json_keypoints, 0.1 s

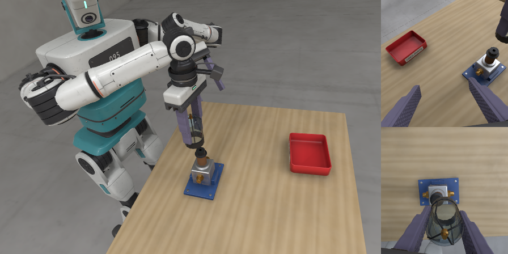R 527 -118 228, 0 0 -100, 4 -100 0, 52. L 467 89 222, 60 -22 -77, -35 -94 0, 90. Base. Camera 875 -568 713, -48 61 -63, 84 53 -13
{"right": {"points": [527.0, -117.6, 348.5, 525.5, -81.8, 228.4, 528.2, -153.9, 228.6]}, "left": {"points": [394.9, 116.0, 313.5, 448.3, 37.7, 221.6, 486.4, 140.9, 221.6]}, "base": [0.0, 0.0, 0.000]}

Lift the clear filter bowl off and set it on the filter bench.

{"right": {"points": [527.1, -160.1, 339.5, 538.1, -132.7, 219.4, 515.5, -187.9, 219.5]}, "left": {"points": [395.0, 115.3, 313.4, 448.4, 37.1, 221.4, 486.4, 140.3, 221.5]}, "base": [-0.1, 0.0, 0.000]}
